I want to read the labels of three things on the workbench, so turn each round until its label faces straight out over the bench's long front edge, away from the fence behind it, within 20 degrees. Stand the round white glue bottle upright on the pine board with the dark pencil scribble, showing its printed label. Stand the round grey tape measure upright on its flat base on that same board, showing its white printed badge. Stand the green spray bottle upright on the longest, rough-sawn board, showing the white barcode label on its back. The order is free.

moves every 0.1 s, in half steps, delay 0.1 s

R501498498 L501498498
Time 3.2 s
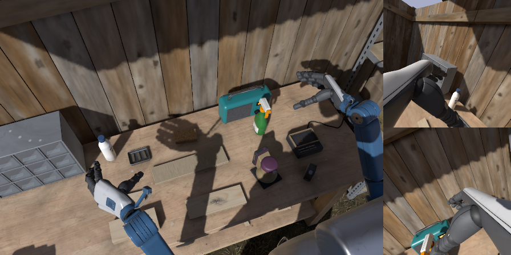C555 R606759475415545528523485596136t521485675i530648677m506649678r482650673l460647646e687823366 L423754381497551586596525489136t521515675i530352677m506351678r482350673l460353646e486834293

R501496498 L501494498
R501488498e497490501 L501488498e501490503
R501478496e497478501 L501478498e502480501
R501468496e498468499 L501468496e503470499
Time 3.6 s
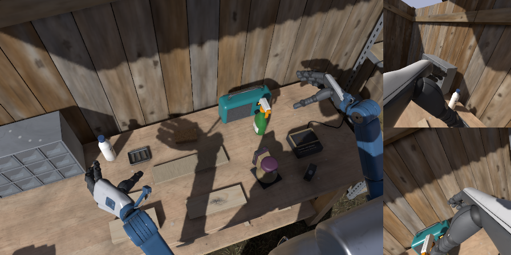C555 R606756475415545528523485596136t521485675i530648677m506649678r482650673l460647646e687821367 L423752381497551586596525489136t521515675i530352677m506351678r482350673l460353646e486832293

R501460496e499462502 L501460496e502462501
R501450498e498456506 L501452496e496456505
R501444498e497452512 L501444498e489452511
R501450498e499454508 L501450498e493454508
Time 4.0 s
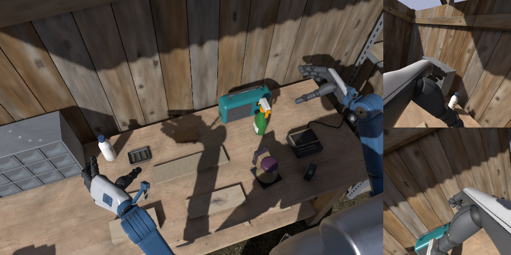C555 R606746475415545528523485596136t521485675i530648677m506649678r482650673l460647646e687812368 L423742381497551586596525489136t521515675i530352677m506351678r482350673l460353646e484823294

R501456498e499458502 L501458498e499458502
R501458498e497460501 L501460498e503460499
R501456496e497458501 L501456496e501458503
R501456496e497458503 L501456496e501458503
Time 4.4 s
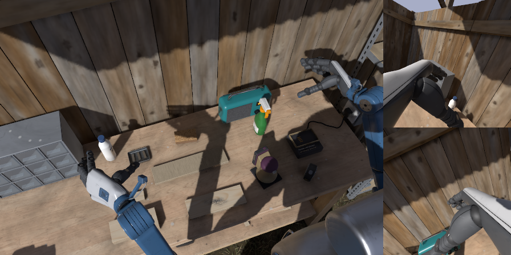C555 R606737475415545528523485596136t521485675i530648677m506649678r482650673l460647646e687802368 L423733381497552586596525489136t521515675i530352677m506351678r482350673l460353646e484813294

R501454498e497458503 L501454498e499458504
R501456498e497458501 L501458498e502458501
R501458498e497458501 L501458498e502458501
R501456498e499458502 L501456496e501458503
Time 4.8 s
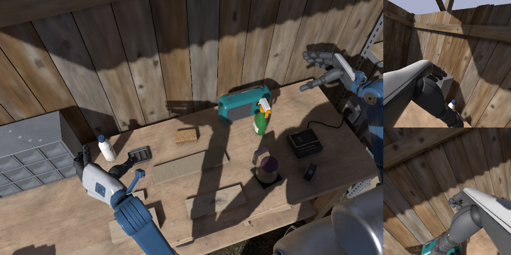C555 R606728475415545528523485596136t521485675i530648677m506649678r482650673l460647646e687793368 L423723381497552586596525489136t521515675i530352677m506351678r482350673l460353646e484804294

R501454498e499458504 L501454496e499458504
R501458496e497460501 L501458496e502460501
R501460496e497460501 L501458498e504460501
R501456498e497458503 L501456498e501458503
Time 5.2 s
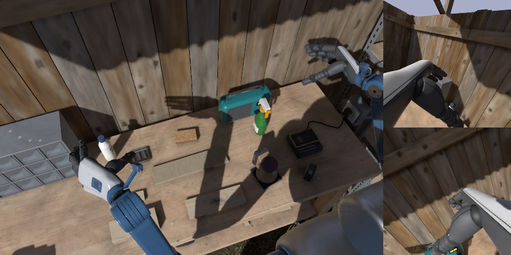C555 R606719475415545528523485596136t521485675i530648677m506649678r482650673l460647646e687784368 L423714381497551586596525489136t521515675i530352677m506351678r482350673l460353646e484795294

R501456498e497458503 L501456498e501458503
R501458496e497458501 L501458496e502460501
R501458496e497458501 L501458496e502460501
R501456498e497458503 L501456496e501458503
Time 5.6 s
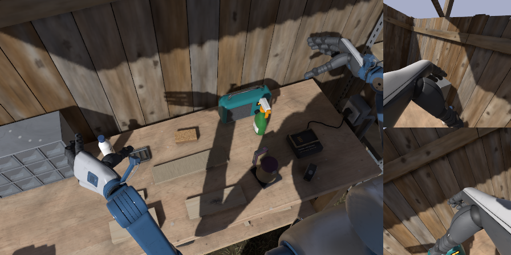C555 R606710475415545528523485596136t521485675i530648677m506649678r482650673l460647646e687775368 L423705381497552586596525489136t521515675i530352677m506351678r482350673l460353646e484786294

R501456498e497458501 L501458498e501458503
R501462498e499460497 L501464498e507462498
R501472496e498468493 L501472498e513468494
R501484496e498480495 L501482496e510480497
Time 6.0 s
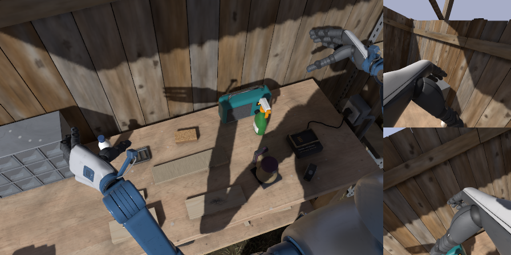C555 R606702475415545528523485596136t521485675i530648677m506649678r482650673l460647646e687768367 L423698381497552586596525489136t521515675i530352677m506351678r482350673l460353646e485779294

hold
L501496498
R501496498
hold
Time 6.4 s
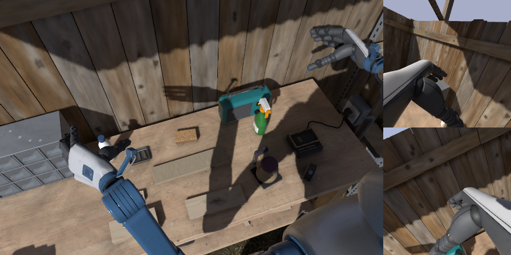C555 R606701475415545528523485596136t521485675i530648677m506649678r482650673l460647646e687766366 L423697381497552586596525489136t521515675i530352677m506351678r482350673l460353646e486777293

hold
R494518504494506500500t500502501i500498501m500498500r500498500l500499501
R485542511486512497500t500505501i500495501m500494500r500495500l500496502
R473566519480518496500t500508501i500492501m500491500r500491500l500494503
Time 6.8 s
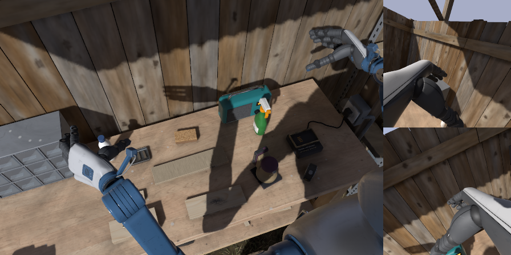C555 R605705476416546529526488596136t521486676i530647678m506648678r482648673l460646646e686766366 L423697381497551586596525489136t521515675i530352677m506351678r482350673l460353646e486777293

R467580524475524497500t500510501i500492500m500490500r500490500l500493504
R463586524476526495500t500510500i500496498m500490500r500489500
R464586520476526495500t500510500m500489500r500490500
R466582515479528494500t500510500i500497499m500489500r500489500l501496502
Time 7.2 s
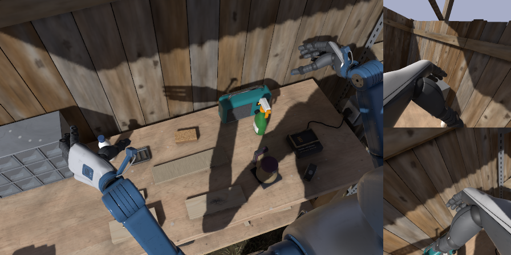C555 R597725482424555534544506589113t522500677i530634678m506634678r482634673l460638650e671771365 L422697381497552586596525489136t521515675i530352677m506351678r482350673l460353646e486777293

R467580513480530492500t500511500i500494500m500489500r500489500l501493503
R467576508481530493500t500511500i500490500m500489500r500489500l501492503
R466572504486532492500t500511500i500489500m500489500r500489500l500491503e456504502
R466568499488532491500t500510500i500489500m500489500r500489500l500491502e477498508
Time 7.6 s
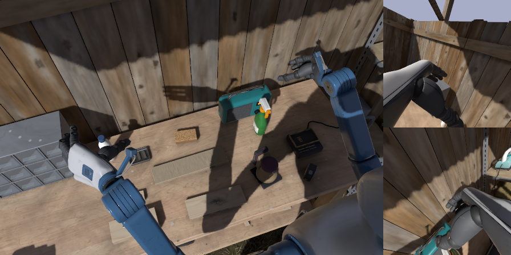C555 R590743485435563543564515575088t522513677i530625678m506619678r482620673l461629654e658774363 L422697381497552586596525489136t521515675i530352677m506351678r482350673l460353646e486777293

R467560496492534493500t500510500i500490500m500489500r500489500l500490501e480494513
R468552489495534491500t500509500i500489500m500489500r500489500l500490500e477494515
R469544486499534491500t500509500i500489500m500495500r500495500l500490500e476492518
R467532480503534493500t500502500i500489500m500495500r500496500l500490500e482488525
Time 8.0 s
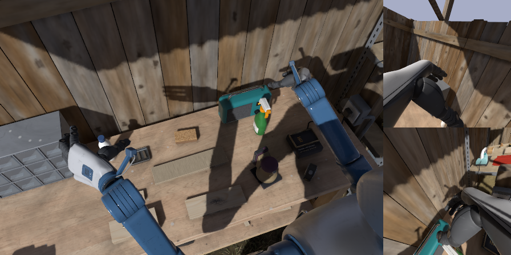C555 R584754484449567554580514558065t522523677i530613678m506607678r482608673l461617655e655774364 L422697381497552586596525489136t521515675i530352677m506351678r482350673l460353646e486777293

R466522476507534492500t500505499i500497499r500498500l500492500e482484529
R466512472511534494500t500499500i500499500m500499500r500499500l499500500e463492518
R468504468515532495500t500502500i500499500m500499500r500499500l500499500e444500501
R469498469515526495500t500507500i500495500m500498500l500499500e445502493
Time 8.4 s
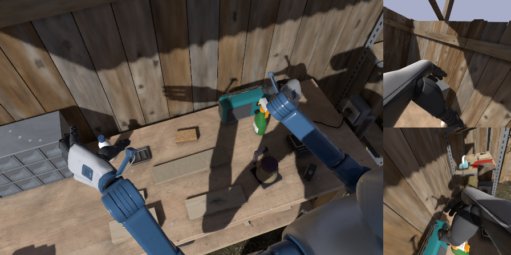C555 R577759479471564572594505533057t522527676i530606678m506605678r482606673l461611655e647773367 L422697381497552586596525489136t521515675i530352677m506351678r482350673l460353646e486777293

R474494473515520495500t501519497i500489499m500494499e450500495
R482494480510516497500t499500500i501500500m499500500e462498498
R488496487507512498500i500503500m500502500
R496496494t499490502
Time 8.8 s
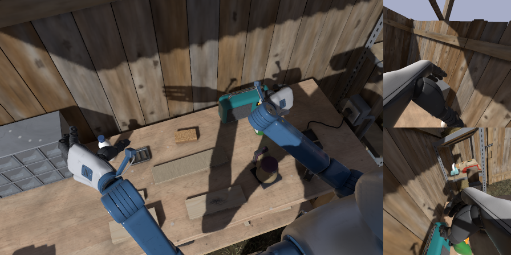C555 R573758475483558580598500521049t521533676i530602678m505603678r482605673l461608655e639773366 L422697381497551586596525489136t521515675i530352677m506351678r482350673l460353646e486777293

hold
R503498497500500500500
R503498497
hold
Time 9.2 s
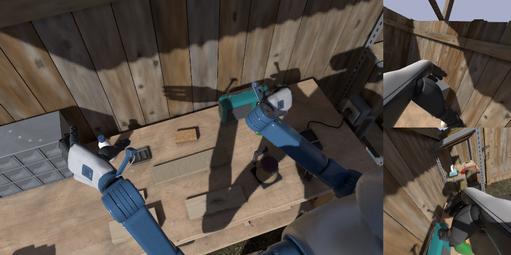C555 R573758475484557580598500520054t521529677i530604678m506604678r482605673l461608655e638773366 L422697381497551586596525489136t521515675i530352677m506351678r482350673l460353646e486777293

hold
hold
R505496498
hold
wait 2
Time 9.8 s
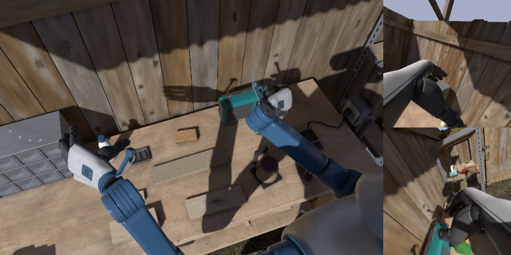C555 R573757475483557580598500520054t521529677i530604678m506604678r482605673l461608655e639773366 L422697381497551586596525489136t521515675i530352677m506351678r482350673l460353646e486777293

R503514497
R503534497
R503554499
R503566499e514510482
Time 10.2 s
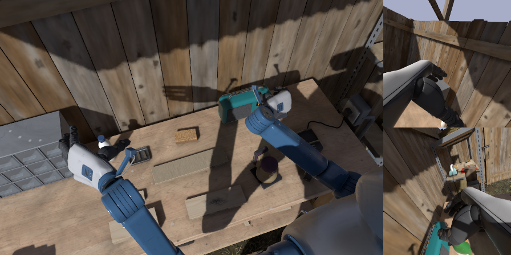C555 R573765475484557580598500520054t521529677i530604678m506604678r482605673l461608655e639774363 L422697381497551586596525489136t521515675i530352677m506351678r482350673l460353646e486777293

R503562497500498500500e514508486
R505548498e509508488
R505538498e504506491
R503530497t500504499i500499500m500499500r500498500l500499500e500502494
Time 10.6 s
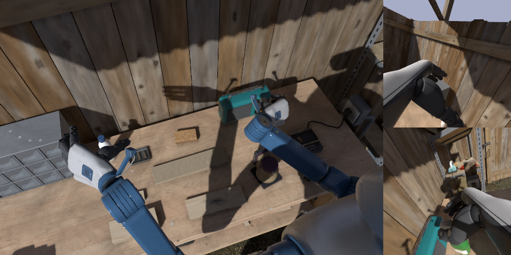C555 R573777475483557580598500521054t521529677i530604678m506604678r482605673l461608655e642776360 L422697381497551586596525489136t521515675i530352677m506351678r482350673l460353646e486777293

R501520498t500507499i500496500m500495500r500495500l500495500
R503514499t500506500i500492500m500492500r500495500l500492500
R503508497i500491500m500495500r500495500l500495500
Rt500503500i500496500m500495500r500495500l500495500
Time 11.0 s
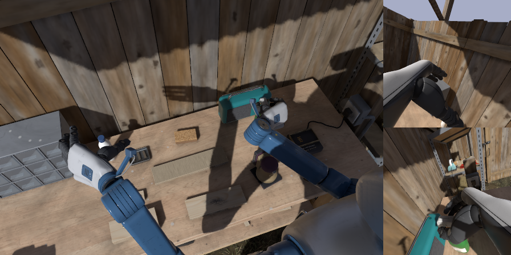C555 R573780475483557580598500521042t521535676i530599678m506598678r482600673l461602655e642777359 L422697381497551586596525489136t521515675i530352677m506351678r482350673l460353646e486777293

Rt501500500i500501500m499500500r500495500l500496500
Rt501508498i500498499m500497499
Rt500501500i500499500m500499500r500499500l500499500
Rt500503500i500495500m500495500r500497500l500497500
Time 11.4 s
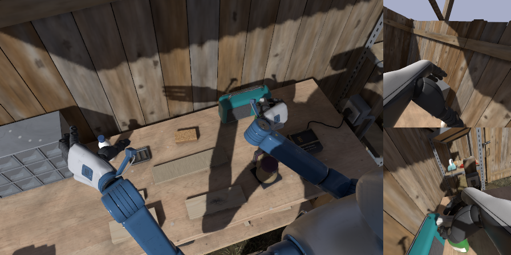C555 R573781474483557580598500521035t522539676i530595677m505595677r482595673l461598655e643777358 L422697381497551586596525489136t521515675i530352677m506351678r482350673l460353646e486777293

Rt499504501i500493501m500493501r500493500l500493500
Rt500508500i500490500m500490500r500490500l500490500
Rt500511500i500489500m500489500r500489500l500489500
Rt500503500i500495500m500495500r500495500l500495500
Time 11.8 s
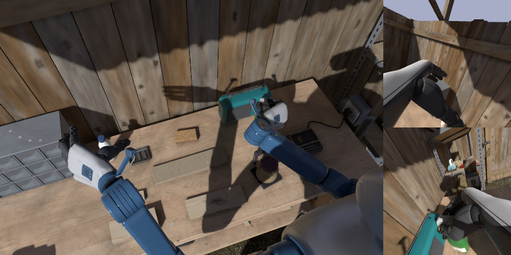C555 R573781474483557580598500521022t521544677i530587678m506587678r482587673l461589655e643777358 L422697381497551586596525489136t521515675i530352677m506351678r482350673l460353646e486777293

Rt501507498i500497499m500499499r500497500l500497500
Rt502519493i500492496m501497497
Rt503530489i499487495m501493496
Rt503529489i499485494
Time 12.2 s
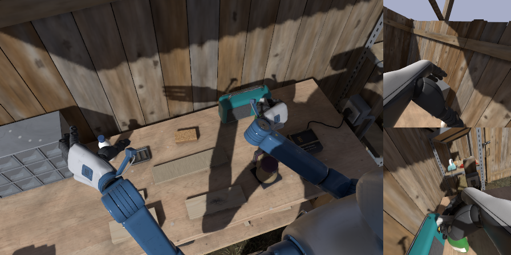C555 R573781474483557580598500521018t522547676i530586678m506587678r482582673l460585655e643777358 L422697381497551586596525489136t521515675i530352677m506351678r482350673l460353646e486777293

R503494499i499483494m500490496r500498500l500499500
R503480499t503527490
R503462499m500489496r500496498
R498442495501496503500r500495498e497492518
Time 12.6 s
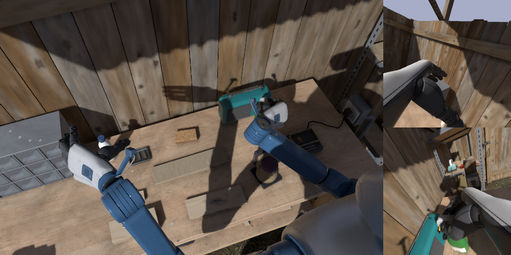C555 R573777475483558580598500521018t521547676i530586678m505587678r482581673l460584655e642776359 L422697381497552586596525489136t521515675i530352677m506351678r482350673l460353646e486777293

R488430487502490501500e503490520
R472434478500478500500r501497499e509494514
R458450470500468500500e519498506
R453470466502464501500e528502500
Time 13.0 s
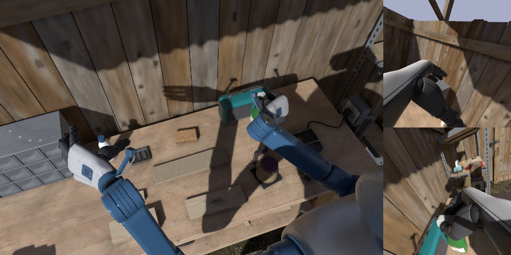C555 R566765470471558576593500536013t522549675i530581676m505587679r482581673l460584655e645775362 L422697381497551586596525489136t521515675i530352677m506351678r482350673l460353646e486777293

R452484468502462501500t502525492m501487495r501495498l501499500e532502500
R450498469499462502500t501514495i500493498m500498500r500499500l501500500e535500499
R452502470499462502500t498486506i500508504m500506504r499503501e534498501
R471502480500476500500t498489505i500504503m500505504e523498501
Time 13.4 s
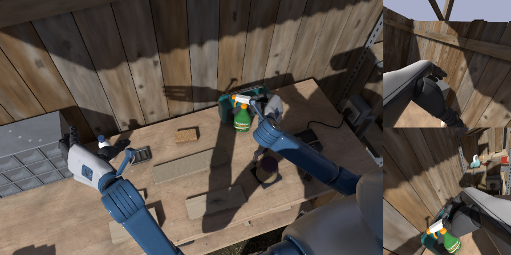C555 R553763463451557566580500560000t522562672i530578676m506577675r483578671l461584655e651776361 L422697381497551586596525489136t521515675i530352677m506351678r482350673l460353646e486777293

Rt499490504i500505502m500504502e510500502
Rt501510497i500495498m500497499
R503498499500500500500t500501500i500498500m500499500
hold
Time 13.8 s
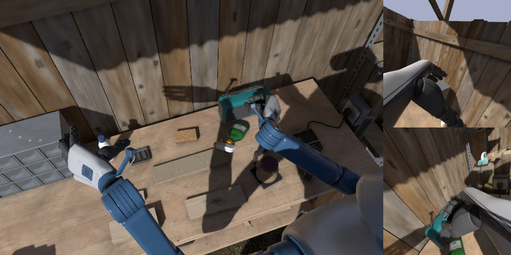C555 R552763462449557564578500562000t522559674i530579677m506579677r482580672l461584655e652776361 L422697381497551586596525489136t521515675i530352677m506351678r482350673l460353646e486777293

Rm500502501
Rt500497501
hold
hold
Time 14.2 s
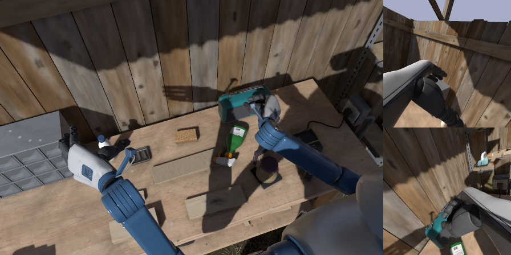C555 R552763462449558564578499562006t521553676i530580678m506580678r482580672l461584655e652775361 L422697381497551586596525489136t521515675i530352677m506351678r482350673l460353646e486777293

R503502499497492497500t500497500i500502500m500502500r500503500l500503500
R501506498492484493500t500494500i500506500m500506500r500507500l500506500
R500508500488478491500t500491500i500509500m500509500r500510500l500509500
R500512500487472489500t500489500i500511500m500511500r500511501l500510500
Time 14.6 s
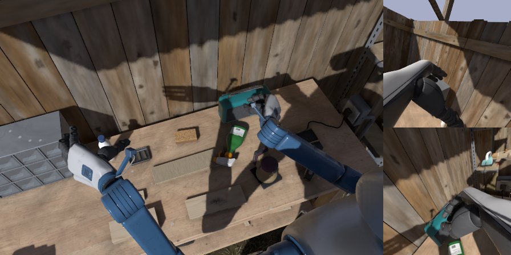C555 R551765462446563556571499570017t521547676i530585678m506586678r482587672l461590655e656774364 L422697381497551586596525489136t521515675i530352677m506351678r482350673l460353646e486777293

R500514500486470486500t500489500i500511500m500511500r500511501l500511500e537476536
R500514500487468484500t500489500i500511500m500511500r500511500l500511500
R498512499488468482500t500489500i500511500m500511500r500511500l500511500
R498514499488468482500t500488500i500511500m500511500r500511500l500511500
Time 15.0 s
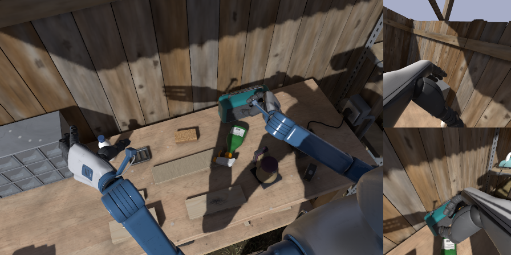C555 R550769461444574536553499584044t521534676i530599678m506600678r482601673l461604655e663769371 L422697381497551586596525489136t521515675i530352677m506351678r482350673l460353646e486777293

R496514500490468483500t500488500i500511500m500511500r500511500l500511500
R496512500490468483500t501488500i500511500m500511500r500511500l500510500
R496514499492470482500t501489500i500511500m500511500r500511500l500508500e517468543
R496514499493470480500t500489500i500511500m500511500r500511500l500507500
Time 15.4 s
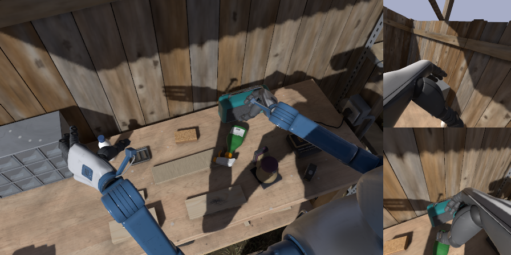C555 R548774460449584518532499595073t521519677i530614678m506614678r482615673l461617655e668764379 L422697381497551586596525489136t521515675i530352677m506351678r482350673l460353646e486777293

R494514498495468481500t500489500i500511500m500511500r500511500l500508500
R494514498495468481500t500489500i500511500m500511500r500511500l501508499
R493516497497470480500t500489500i500511500m500511500r500510500l501508498
R494514498497470480500t500491500i500509500m500508500r500508500l500508498
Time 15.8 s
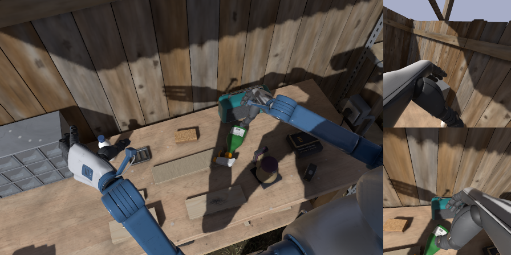C555 R547778460460592505510499600101t521506677i530628678m506628678r482629673l462627654e669757386 L422697381497551586596525489136t521515675i530352677m506351678r482350673l460353646e486777293

R493516495499468480500t500494500m500505500
R493514497501470481500l499504499
R491516494501470481500l499503499
R491516494502470479500e492470531
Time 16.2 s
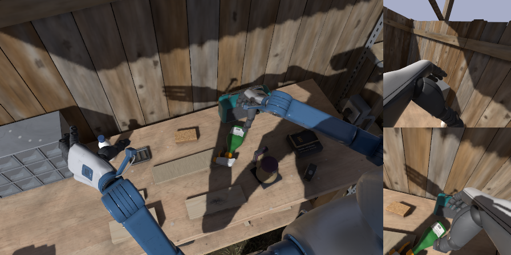C555 R545783458475597497486500599112t521500677i530633678m506633678r482633673l461634652e669752392 L422697381497551586596525489136t521515675i530352677m506351678r482350673l460353646e486777293

R491516494504470480500
R493516495506470481500
R492518493507470483500
R492516493508470484500
